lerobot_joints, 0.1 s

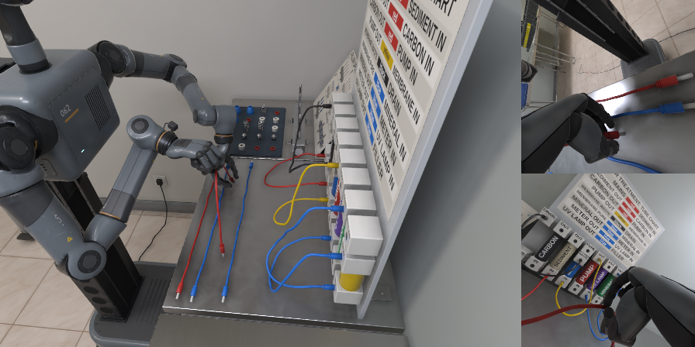R joints 16 18 -61 127 -49 -99 66, 462 -38 221, 56 -14 -82, 79 -21 57, 0, tips 17 35 108, 24 50 109, 6 45 63, -14 43 56. L joints 25 62 -48 126 75 -65 -96, 450 135 34, 51 -12 -85, 72 60 35, 20, tips 17 -28 124, 25 -66 124, 6 -65 125, -14 -66 121. Torso joints 768. Base. Camera 663 -668 791, -10 74 -67, 99 10 -3
{"right_j1.pos": 15.9, "right_j2.pos": 17.7, "right_j3.pos": -60.8, "right_j4.pos": 126.6, "right_j5.pos": -49.4, "right_j6.pos": -98.6, "right_j7.pos": 65.8, "right_grip.pos": 0, "right_thumb_x.pos": 16.5, "right_thumb_y.pos": 34.8, "right_thumb_z.pos": 107.6, "right_index_x.pos": 24.2, "right_index_y.pos": 50.1, "right_index_z.pos": 109.1, "right_middle_x.pos": 5.6, "right_middle_y.pos": 45.3, "right_middle_z.pos": 63.2, "right_ring_x.pos": -13.6, "right_ring_y.pos": 42.7, "right_ring_z.pos": 56.1, "left_j1.pos": 25.5, "left_j2.pos": 62.2, "left_j3.pos": -47.9, "left_j4.pos": 125.5, "left_j5.pos": 74.8, "left_j6.pos": -65.4, "left_j7.pos": -96.2, "left_grip.pos": 21, "left_thumb_x.pos": 16.9, "left_thumb_y.pos": -28.4, "left_thumb_z.pos": 123.9, "left_index_x.pos": 25.2, "left_index_y.pos": -65.7, "left_index_z.pos": 124.5, "left_middle_x.pos": 5.6, "left_middle_y.pos": -65.1, "left_middle_z.pos": 124.7, "left_ring_x.pos": -14.3, "left_ring_y.pos": -66.0, "left_ring_z.pos": 121.1, "t1.pos": 768.1, "forward.pos": 0.0, "left.pos": 0.0, "turn_left.pos": 0.0}

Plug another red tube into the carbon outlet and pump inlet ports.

{"right_j1.pos": 15.9, "right_j2.pos": 17.7, "right_j3.pos": -60.8, "right_j4.pos": 126.6, "right_j5.pos": -49.5, "right_j6.pos": -98.6, "right_j7.pos": 65.8, "right_grip.pos": 0, "right_thumb_x.pos": 18.7, "right_thumb_y.pos": 48.2, "right_thumb_z.pos": 100.9, "right_index_x.pos": 23.2, "right_index_y.pos": 38.2, "right_index_z.pos": 100.2, "right_middle_x.pos": 5.6, "right_middle_y.pos": 45.3, "right_middle_z.pos": 63.1, "right_ring_x.pos": -13.4, "right_ring_y.pos": 42.4, "right_ring_z.pos": 56.3, "left_j1.pos": 25.5, "left_j2.pos": 62.3, "left_j3.pos": -47.9, "left_j4.pos": 125.6, "left_j5.pos": 74.8, "left_j6.pos": -65.4, "left_j7.pos": -96.2, "left_grip.pos": 14, "left_thumb_x.pos": 16.9, "left_thumb_y.pos": -34.4, "left_thumb_z.pos": 123.9, "left_index_x.pos": 25.2, "left_index_y.pos": -61.7, "left_index_z.pos": 124.5, "left_middle_x.pos": 5.6, "left_middle_y.pos": -60.1, "left_middle_z.pos": 124.7, "left_ring_x.pos": -14.3, "left_ring_y.pos": -61.0, "left_ring_z.pos": 121.1, "t1.pos": 768.1, "forward.pos": 0.0, "left.pos": 0.0, "turn_left.pos": 0.0}
